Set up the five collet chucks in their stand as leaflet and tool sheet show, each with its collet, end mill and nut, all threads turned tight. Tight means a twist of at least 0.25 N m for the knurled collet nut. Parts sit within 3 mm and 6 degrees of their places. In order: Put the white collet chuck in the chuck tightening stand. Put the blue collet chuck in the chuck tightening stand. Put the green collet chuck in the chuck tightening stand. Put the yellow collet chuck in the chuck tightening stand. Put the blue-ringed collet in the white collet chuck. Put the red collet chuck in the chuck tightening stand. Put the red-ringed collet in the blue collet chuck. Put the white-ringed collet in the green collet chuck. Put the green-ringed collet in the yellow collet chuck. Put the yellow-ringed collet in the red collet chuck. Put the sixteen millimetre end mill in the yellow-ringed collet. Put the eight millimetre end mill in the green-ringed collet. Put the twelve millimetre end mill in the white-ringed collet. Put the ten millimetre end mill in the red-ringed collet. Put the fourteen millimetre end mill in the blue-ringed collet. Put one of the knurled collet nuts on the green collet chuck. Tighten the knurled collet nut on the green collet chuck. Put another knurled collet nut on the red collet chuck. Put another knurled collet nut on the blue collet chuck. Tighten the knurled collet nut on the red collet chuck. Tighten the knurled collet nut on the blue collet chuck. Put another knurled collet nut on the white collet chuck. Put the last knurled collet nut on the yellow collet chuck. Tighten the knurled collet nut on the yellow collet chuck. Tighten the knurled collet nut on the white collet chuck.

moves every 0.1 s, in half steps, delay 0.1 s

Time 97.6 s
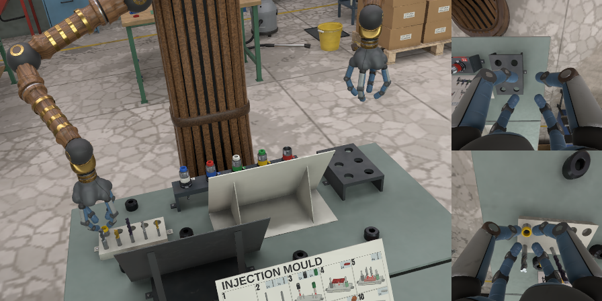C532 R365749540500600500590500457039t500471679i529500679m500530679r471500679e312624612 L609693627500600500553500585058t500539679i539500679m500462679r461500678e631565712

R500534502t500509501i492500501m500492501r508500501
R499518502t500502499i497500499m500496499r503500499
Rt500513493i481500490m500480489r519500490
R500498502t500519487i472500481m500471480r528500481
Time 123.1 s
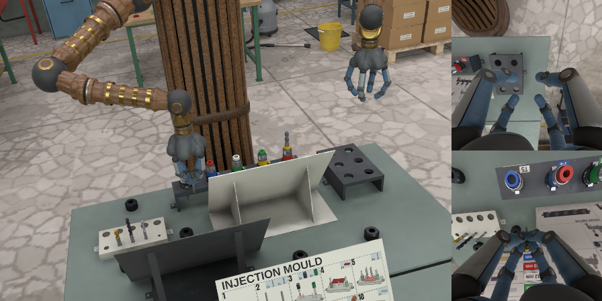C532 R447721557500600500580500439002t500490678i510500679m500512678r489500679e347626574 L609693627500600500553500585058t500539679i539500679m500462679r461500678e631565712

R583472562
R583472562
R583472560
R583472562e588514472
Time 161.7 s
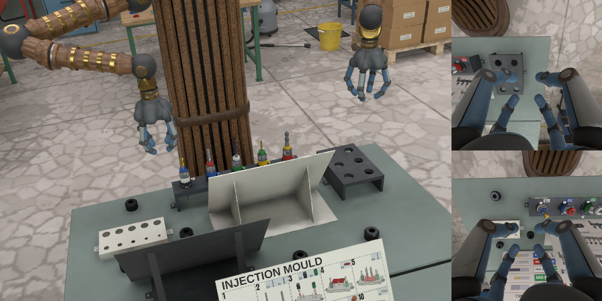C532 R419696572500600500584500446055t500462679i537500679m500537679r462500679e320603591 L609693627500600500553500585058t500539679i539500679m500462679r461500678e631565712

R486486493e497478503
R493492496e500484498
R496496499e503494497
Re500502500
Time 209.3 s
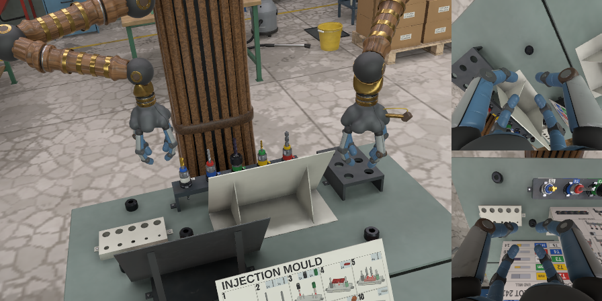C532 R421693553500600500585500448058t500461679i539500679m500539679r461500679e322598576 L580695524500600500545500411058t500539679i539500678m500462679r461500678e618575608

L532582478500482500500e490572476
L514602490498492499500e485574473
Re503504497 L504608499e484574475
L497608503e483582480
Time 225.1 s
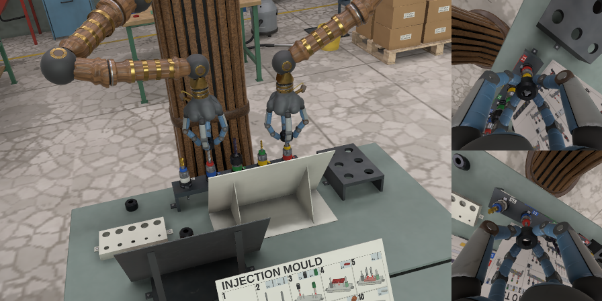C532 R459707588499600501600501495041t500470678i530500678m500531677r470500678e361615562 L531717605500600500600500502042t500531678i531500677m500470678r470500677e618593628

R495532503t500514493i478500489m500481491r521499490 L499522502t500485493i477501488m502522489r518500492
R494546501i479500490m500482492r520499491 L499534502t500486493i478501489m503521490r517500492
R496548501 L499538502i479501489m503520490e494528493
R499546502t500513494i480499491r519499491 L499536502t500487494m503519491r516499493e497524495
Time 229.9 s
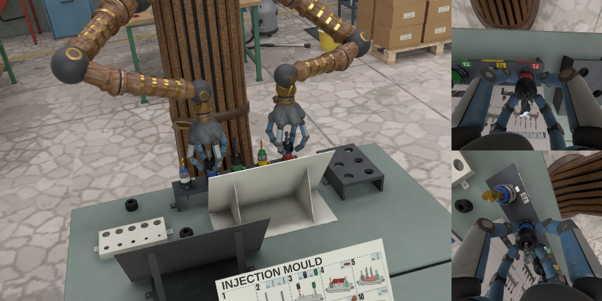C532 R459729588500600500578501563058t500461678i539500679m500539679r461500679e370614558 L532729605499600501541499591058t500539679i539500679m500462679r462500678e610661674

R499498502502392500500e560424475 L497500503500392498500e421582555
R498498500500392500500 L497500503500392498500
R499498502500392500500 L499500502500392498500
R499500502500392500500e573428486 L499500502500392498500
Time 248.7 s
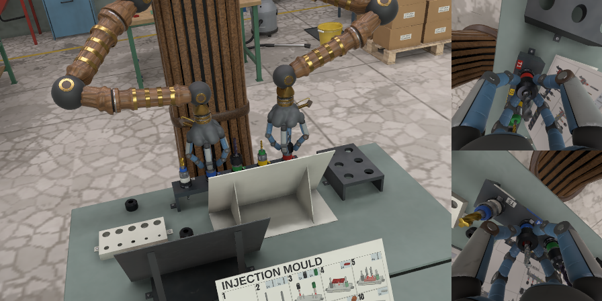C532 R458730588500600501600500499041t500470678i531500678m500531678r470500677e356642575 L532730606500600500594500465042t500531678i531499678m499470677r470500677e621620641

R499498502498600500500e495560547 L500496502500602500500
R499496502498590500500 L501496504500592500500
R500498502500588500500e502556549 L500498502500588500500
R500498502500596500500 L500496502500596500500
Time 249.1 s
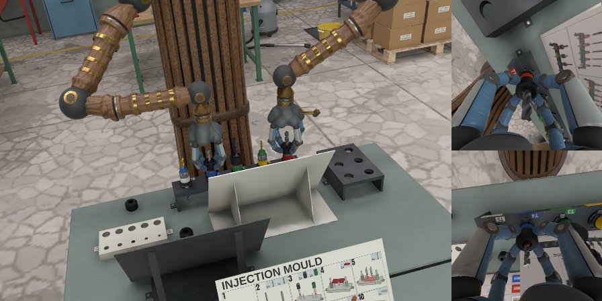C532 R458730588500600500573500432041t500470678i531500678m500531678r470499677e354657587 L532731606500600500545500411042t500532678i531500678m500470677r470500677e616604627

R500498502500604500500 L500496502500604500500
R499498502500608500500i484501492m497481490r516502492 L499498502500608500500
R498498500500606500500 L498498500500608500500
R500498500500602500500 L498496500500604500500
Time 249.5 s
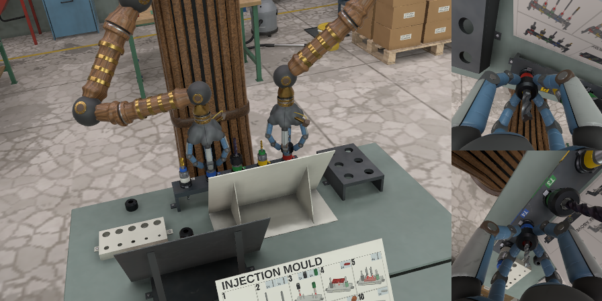C532 R458730588500600501503501400041t500470678i531500678m500531678r470499677e356673604 L532731606500600500469500405042t500532678i531500678m500470677r470500677e607588614

R500498502499596502500e537558573 L498496500500598500500e453458460
R499498502499594502500 L498498500500594500500e482486486
R499498502498594500500 L499498502500594500500m499517492r516502493e497496497
R500498500498594500500 L499496502500574500500t500494497i491501496m500509496r508501496e498498499
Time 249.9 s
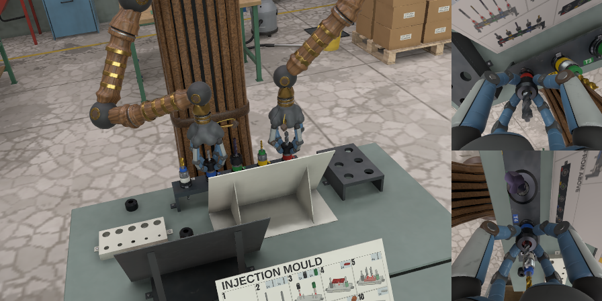C532 R458731588500600501435501424041t500470678i531500677m500531678r470499677e364687621 L532731606500600500413500451042t500531678i531500678m500470677r470500677e598579605

R498498500500594502500e551538564 L496498501500534500500t500499500i500500501m501500500r500499500
R499496502500582502500t500508496i490501495m498488494r511501495e534522539 Lt500501500i501500500m500499500r499499500
R498498500498546500500t500502499i498500499m500497499r503500499 L496498501500500500500t500502500i501500500m500499500r499500500
Rt500499500i501500500m500501500r499500500 L498498500500486500500t500502499i502501499m500499499r498500499
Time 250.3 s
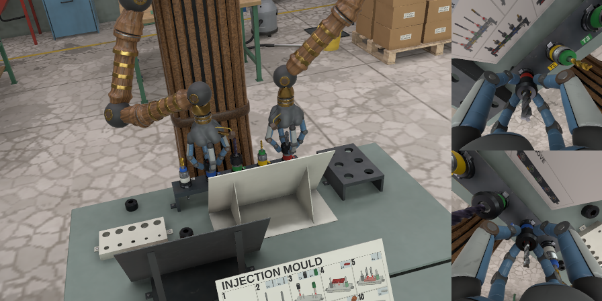C532 R459731588500600501402500478042t500470678i531500677m499531678r469499677e372695635 L532730606500600501403500474045t500533678i533499679m500468678r468499678e597579605

Rt500499500i502500500r499500500 L499498502500444500500t500503500i502501500m500498500r498500500
R498498500500486500500t500498500i502500500m500502500r499500500 L499500502500408500500i503501500m500498499r497501500
R499498502500444500500t500498500i503500500m500502500r499501500 L501500504498394500500i502500500e568572568
R499498502498406500500t500497499i503500500m500504500r497501499 L500500502498392500500i502500500m500498500r498500500
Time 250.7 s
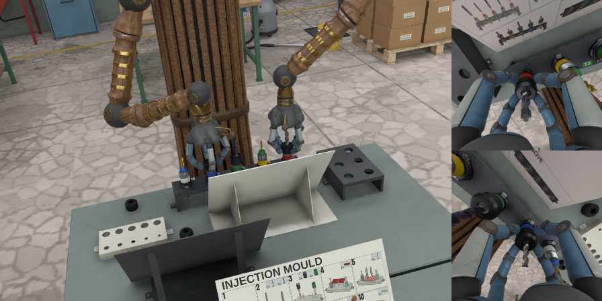C532 R459730588500600501404500472047t500467679i533500678m499533678r467499678e372694635 L532730606500600501426500432051t500536678i535500679m500466677r466500677e604585611

R499498502498392500500t500497499r497501499e446444406 L499500502500392500500t500502501i502500500m500497501r498500501
R499498502500390498500t500497500i502500500m500503500r497500500 L498498500500392498500i502500500r497500501
R499500502501388498500i502500501m501503501r498500502 L498498500500392498500m500497501
R499500502501388498500t500498501i503500501r498500502 L499500502500392498500t500501500i501500500
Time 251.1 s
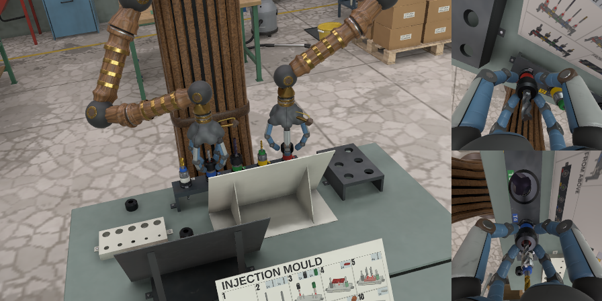C532 R458730588499600499454499411054t500463678i536500678m499536678r464500677e362684617 L532730605500600501500501400055t500537679i538500678m500463678r463500678e616602626

R499498504502390500500 L499500504500392498500t500501500
R499498504502404500500e482428418 L499500502498406500500r499500500
R500498502501444498500r499500500 L499500502498446500500
hold
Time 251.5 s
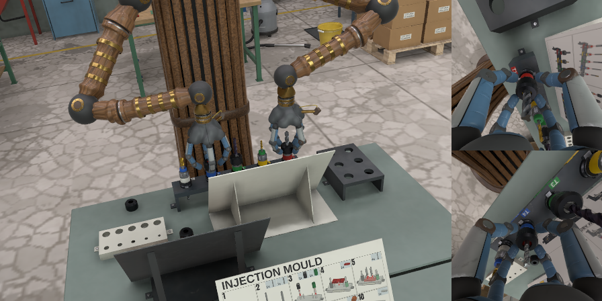C532 R458730588499600499525499403057t500462679i538500678m500538679r462500679e356668598 L532730606499600500567501426057t500538679i538500679m500462678r462500678e621619641

R497498503502498500500 L496498501500500498500
hold
Rm500501500
R499500502500486500500 L499498502500488500500
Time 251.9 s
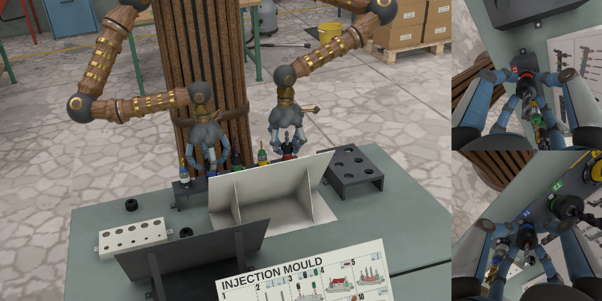C532 R458730588500600500528500404057t500462679i538500678m500538679r461500679e355666596 L532730606500600500569500428057t500538679i538500679m500462678r462500678e621621642

R500500502500444500500 L500498502500446500500
R500498502500408498500 L499500502500408500500
R499498502500394498500 L501500504500392500500e491592572
R499498502500392500500 L499500502500390500500
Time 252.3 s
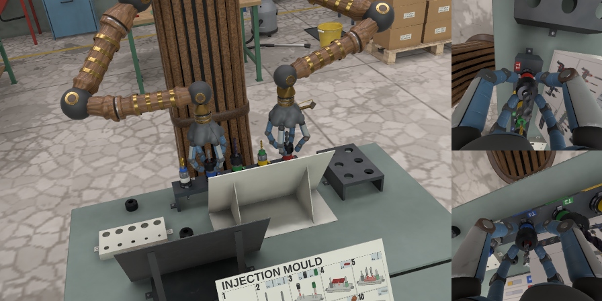C532 R459730588500600500570500428058t500462679i538500678m500539679r461500679e355659588 L532730606499600501595501468057t500538679i538500679m500462678r462500678e621629649

R499498502500392500500 L499500502500392498500
R500498502501392498500e521410433 L499500502500392498500
R499498502502392500500 L499500502500392498500
R498498500502392500500 L499500502500392498500
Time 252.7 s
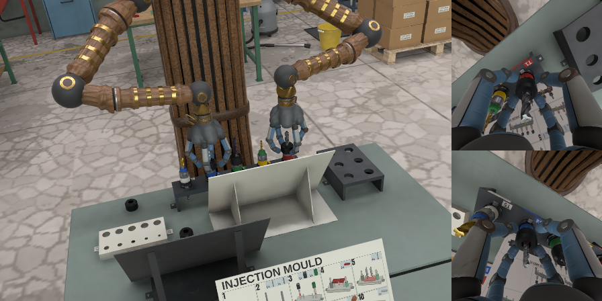C532 R459730588500600500600500503058t500461679i538500678m500539679r461500679e358640573 L532730606499600501587500549057t500538679i538500679m500462678r462500678e617649665

R499498502501392498500 L498498500500392498500
R499498502500392498500 L499498502500392498500
R499498502500392500500 L499500502500392498500
R499498502500392500500e552418460 L499500502500392498500e418580553
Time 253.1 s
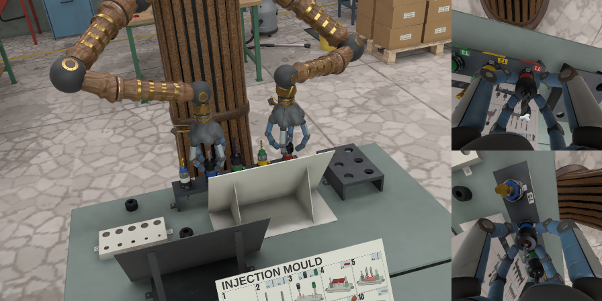C532 R459730588500600500565500576058t500461679i538500678m500539679r461500679e365622562 L532730606499600500523500597057t500538679i538500679m500462678r462500678e605667679

R498498500500392500500 L499500502500392498500
R499498502502392500500 L497500503500392498500
R499498502502392500500 L497500503501392498500
R498498500500392498500e563428480 L497500503501394498500
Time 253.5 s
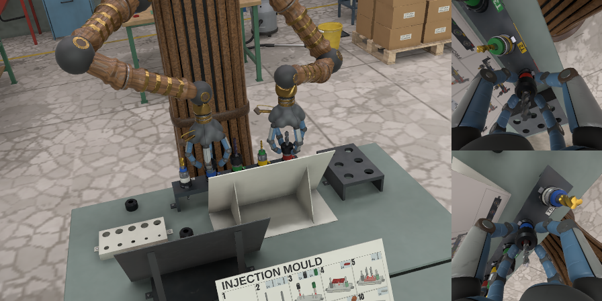C532 R459730588499600500488500599058t500461679i538500678m500539679r461500679e377605555 L532730606499600500444499583057t500538679i538500679m500462678r462500678e587683691

R499498502500392498500 L499500502500394498500
R499498502500394500500 L499498502500394498500
R499498502500400500500 L499498502500398498500e449518509
R499500502502404500500 L499500502500408498500t500498500i499500500m500501500r501500500e485502498
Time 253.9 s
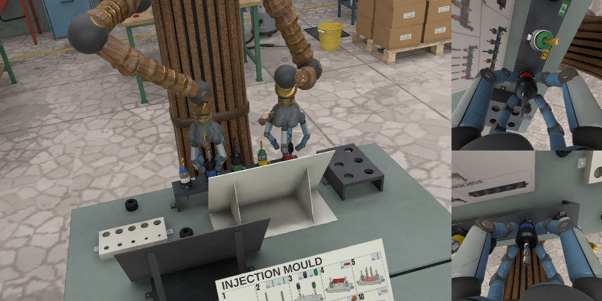C532 R458730588500600500420500559058t500461679i538500678m500539679r461500679e391590551 L532730606499600500401499516057t500538679i538500679m500462678r462500678e568694697

R499500502500406500500 L499500502500442498500t500495500i496500500m500504500r504500500e504496493
R500498502500406500500m500499500 Le512496491
R500498502500430500500t500505500i496500500m500495500r505500500e542468504 L500498502500498500500t500495500i496500500m500504500r504500500e517494492
R499498502500470500500e500498500 Lt500496500i496500500m500504500r504500500e518492491
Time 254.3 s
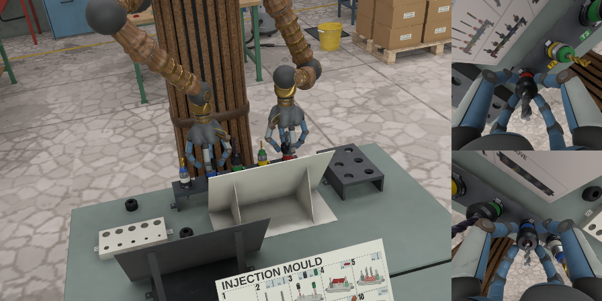C532 R459730588500600500400500493057t500462679i538500678m500539679r461500679e407578551 L532730606500600500402500481050t500534679i535500679m500465678r465500678e567694697

Rt500505500i496500500m500495500e483510498 L497498503500518500500t500499500i496500501m500504501r504500501e542480486
Rt500505500i496500500m500495500r505500500e483510498 L496498501500542500500t500498499i499500500m500499500r500501500
Ri496500500m500496500 L500500502500558500500t500493497i491501496m500506497r507500497
R500500502500518500500t500501499i498500499m500497499r502500499e475518498 L500500502500570500500t500488495i484501492m500514493r514500493
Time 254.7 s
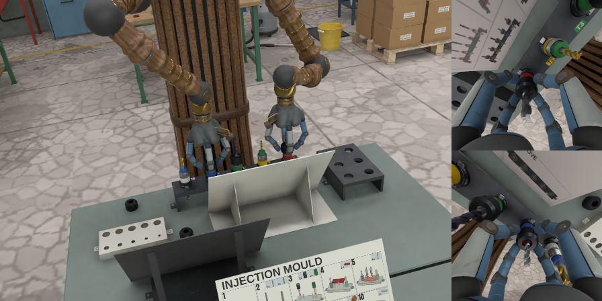C532 R458730588500600500401500487045t500468679i534500679m500533679r467500679e406579551 L531730605500600501400500501046t500533679i533499679m500467679r468500679e575690695

R499500502500560500500t500506497i491500496m500490495r508500496 L500498502500584502500t500486493i480501490m500518491r518500491
R499500502500596500500t500510494i484500492m499483491r515500492 L499498502500598502500
R499498502500608500500t500512494i482501491m499480490r517500492 L499498502498602500500
R499498502500608500500t500512494i482501491 L499496502498602500500
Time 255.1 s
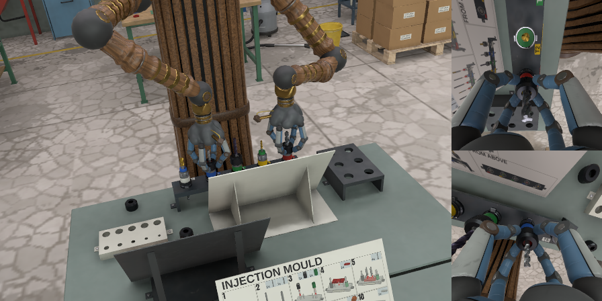C532 R459731588500600500407499537042t500469678i532499678m500531678r470500677e395587550 L532731605500600501422500562042t500531678i531499678m500470677r470500677e590681688

R499496502500608500500i482501492 L499496502500604502500
R499496502500610500500 L499496502500604502500
R499496502500610500500 L499496502500602502500
R497496503500604500500 L499496502500598502500
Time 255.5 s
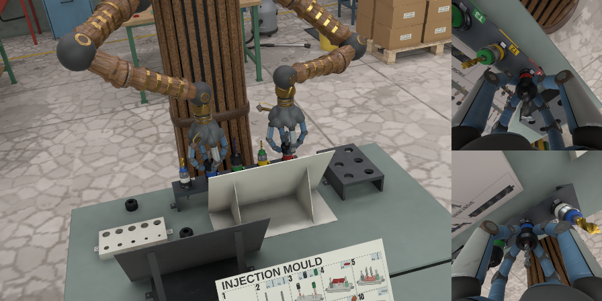C532 R459731588500600501465499594042t500470678i532500678m500531678r470499677e379603554 L532731605500600500488500599042t500530678i531499678m500469677r470500677e607665677

R497496503499596502500e459560525 L499496504500590502500e536440452
R499496502499590502500 L499496504500584500500
R499496504500594500500 L499496504500590500500i482503491m502516492
R499496502500602500500 L499496502500598500500
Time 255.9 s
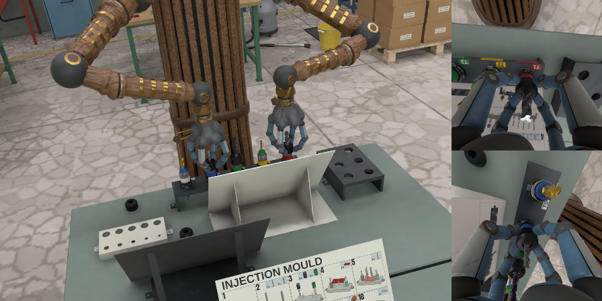C532 R459731588500600500536500593042t500470678i532500678m500531678r470499677e368617560 L532731605500600500554500584042t500530678i531498678m500469677r470500677e616651666

R499496502500606500500 L499496502500600500500
R499496502500608500500 L499496502502600501500
R499496502500608502500e473576550 L499496504502602501500
R499496502500608502500 L499496504500602500500
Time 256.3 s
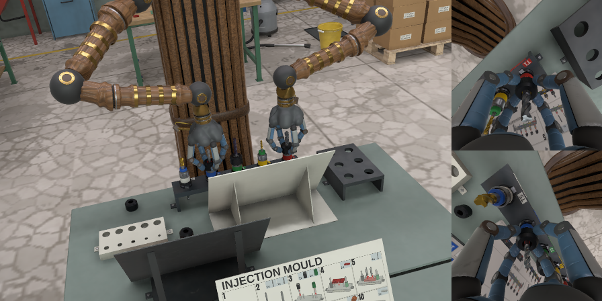C532 R458731588500600501593500538042t500470678i532500678m500531678r470499677e359635570 L532731605500600500597500523042t500531678i531499678m500470677r470500677e621633652

R499496502500600500500 L499496504500594500500
R499496502498590500500 L499496504500584500500
R499496504499588502500e497548536 L499496504500582500500
R500496502500596500500 L499496504502590500500
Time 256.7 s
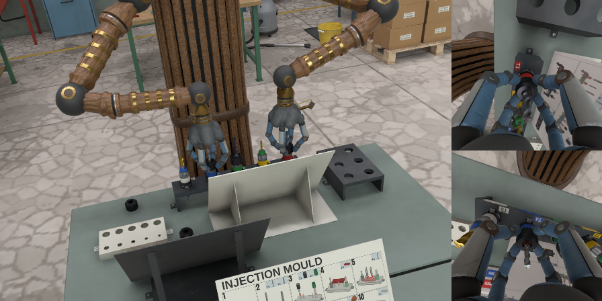C532 R458731588500600500594500465042t500470678i532500678m500531678r470499677e355651582 L532731605500600500590500456042t500531678i531499678m500470677r470500677e620617639

R500496502500604500500e498568560 L500496502502598500500
R499496502500608500500 L499496502500600500500
R500496502500608500500 L499496502500600500500
R500496502500608500500 L500496502500602500500
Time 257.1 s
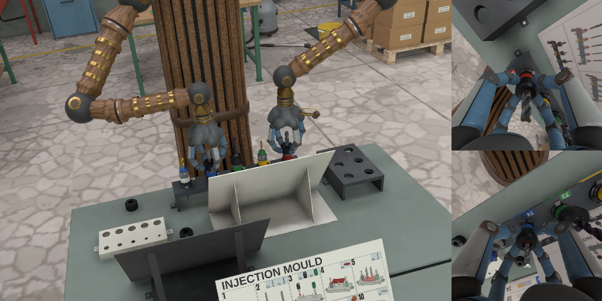C532 R458731588500600501541501409042t500469678i532499678m500531678r470499677e355665595 L532731606500600500536500407042t500531678i531499678m500470677r470500677e615602625

R500496502498608500500 L500496502502602500500
R500496502499610502500 L499496502502602500500
R500496502500610502500i481505491m496481491r515498493e543564584 L499496502500600500500t500487494i483503492m502516493
R500496500498606500500i482510491m493481491r515493493 L499496502500598500500e447446451
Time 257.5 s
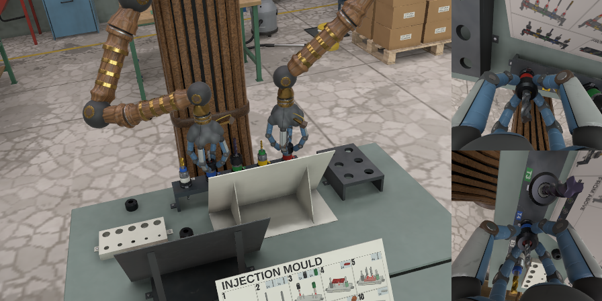C532 R458731588500600501461501408041t500470678i531493678m505530678r471506677e360682615 L532731606500600500461500408042t500531678i531498678m498470677r470502677e605587612

R498498500498602500500i484513492m490482491r515489493 L499496502500596500500i484507492m506516493r516496492e466468471
R499498502499600502500t500513494m488483491r516485492 L499496502500592500500i483511492m510516493r515492493e485484487
R499498502499596502500i486515493m485484492r516481492e547534556 L500496502500590500500t500487494i483516492m514515493r514488493e493492496
R501498504499568502500i486510493m486487493r516479492e527518526 L500496500500566500500i483519492m516515493r513486494e495494497
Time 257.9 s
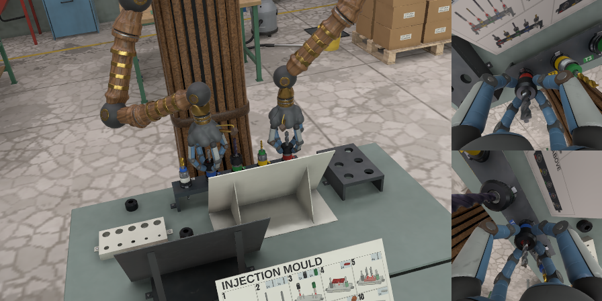C532 R458731588500600501409501459040t500467679i529499677m505527676r470510677e370693632 L532731606500600500411500454041t500531678i531490677m492471677r472506676e598580606

R501498504498530500500i488505494m487488494 L498496500500530500500
R501498504500510500500 Li483518492m514514493r513486494
hold
Rt500514494i488504494m496488495r516488492 Lt500488494i483512492m509514493r512491494
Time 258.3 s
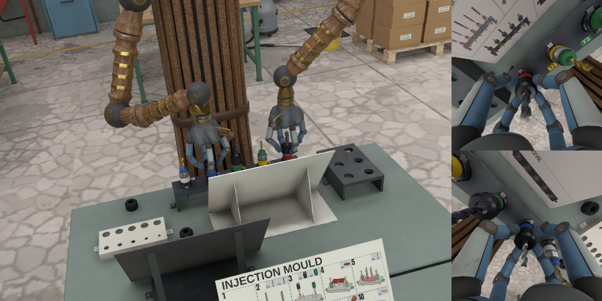C532 R458731588500600501402500479041t500467679i530501677m500528677r470507677e372695636 L532731606500600501404500472041t500531678i531493678m495471677r471505677e598580606

Rt500506498i494502498m497495498r507496498 Lt500494497i493504497m504506497r506498497
Rt500499500i499500500m500500499r499500500 Lt500499500i500499500m499500500r500504500
Rt500499500i501500500m500501500 Lt500501500i501500500m500499500r499504500
R500500502500500500500t500498500i502501500m500501500r498498500 L498498500t500501500i502501500m501498500r499504500
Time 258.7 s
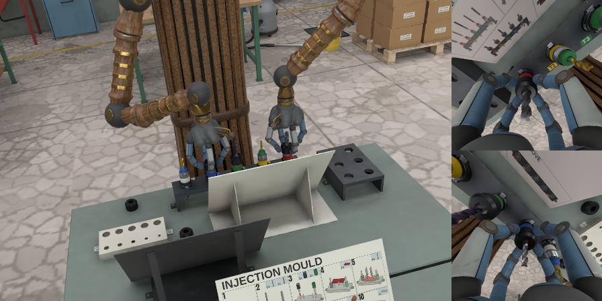C532 R458730588500600501402500480044t500466679i531501677m501530677r469509678e373695636 L532731606500600501404500473043t500532679i532491678m493469677r470500677e598580606

R500500502500468500500t500498500m499501500r498498500 L498498500500468500500t500502500i502502500m501498500r499504500
R500500502500424498500t500496500i504501500m499503500r497498500 L498500500500422500500t500504500i504501500m501497500r497504500
R499478504500430498500t500497500i503500500r497499500e457458420 L500500502500398500500m501497500r497503499
R499446504500468500500m500503500e471458417 L500500502500392498500m501497499
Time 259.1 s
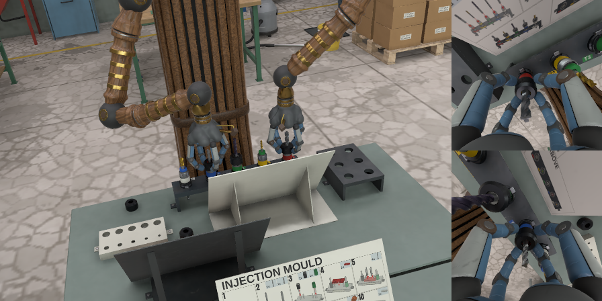C532 R458730588500600500415500448050t500463679i534502677m500532677r466507678e369692630 L531731606499600501420500440050t500535679i535492678m494466677r467505677e603584610

R496418501500492500500i502499501m500504501r497497501e480452412 L500500502500390498500t500502500i502503500m502498500r497498500
R490404500502496500500i503499501m500504501r497495501e476434397 L499500504500390500500i502505500m503498501r497496501
R463418499502488500500i503499501m500504501e451430419 L499498504498392500500t500502500i502506501m504498502r497496502
R427446495500476500500r498497500e420438468 L499498502498392499500m503498501r497497501
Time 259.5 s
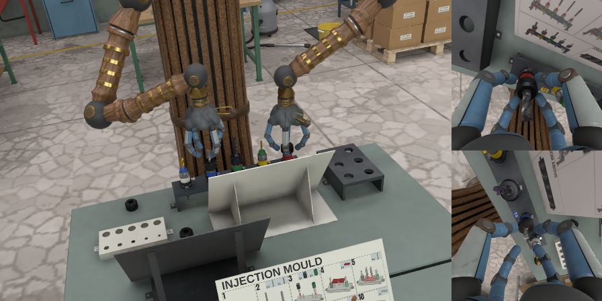C532 R457713588499600500420499440055t500462679i536501678m500536678r463503679e363681610 L532731606499600501491501400055t500537679i538496678m497463678r464503677e615600624

R400476496501470498500i502499501r499498500e396442511 L496498501500392498500i501503500r498498501
R392498496502466500500e384438533 L495498503500392498500m501499500
R389510492502466500500e387432544 L497500503500392498500i500501500
R391514492502466500500 L499500502500392498500
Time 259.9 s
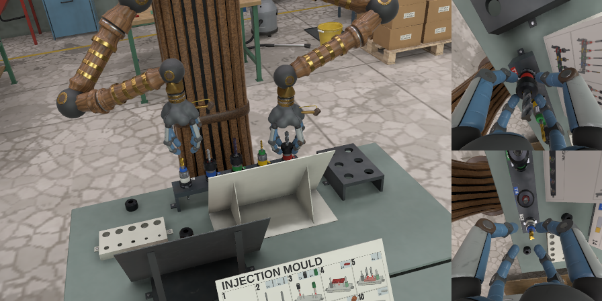C532 R436709586500600500436500423057t500462679i538500679m500538678r462500679e342667610 L532730606500600501567501426057t500538679i539500678m499462678r462500679e621619640

R393516493500464502500 L500484500500424500500
R393514493500464502500 L500458500500470500500
R393514493500466500500 L501434498500492498500
R393514493500466500500e426420566 L504418491500494498500
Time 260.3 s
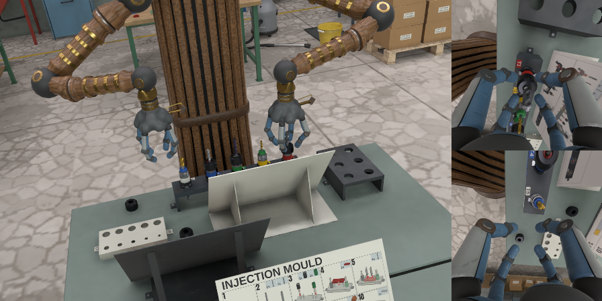C532 R413712585500600500459500409057t500462679i539500679m500538678r462500679e319651623 L532724605499600500593501463058t500539679i539500679m500461679r462500679e622629650

R394516495500466500500e437418561 L504410483500490500500
R396518495500466500500e447420559 L506408476500486500500
R404530495500468500500e457422544 L508416473500484500500
R414544494500472500500e469438534 L508428475500486500500
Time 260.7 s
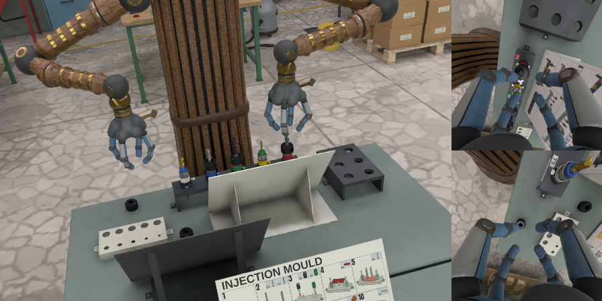C532 R390717583500600500484500401057t500462679i539500679m500538678r462500679e305634638 L533705601500600500596500472058t500539679i539500679m500461679r462500679e624620649

R439566496500480500500e489480523 L507446480502488500500
R469588499e507524511 L504462484502492500500
R492598500 L502478491500496500500
R500594502498500500500 L501488498500498500500
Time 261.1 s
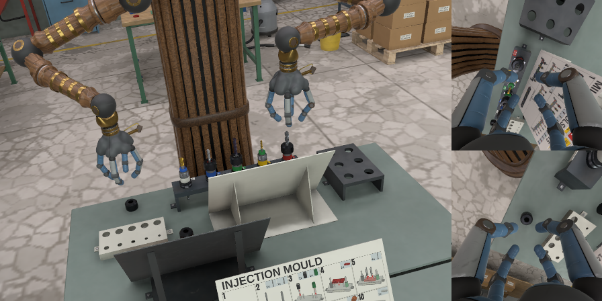C532 R379734582500600501496501400057t500462679i539500679m500538678r462500679e301628644 L534694596500600500598500480058t500539679i539500679m500461679r462500679e625614646

R503576503 L502494501500498500500
R501552504
R501530504
R501516504
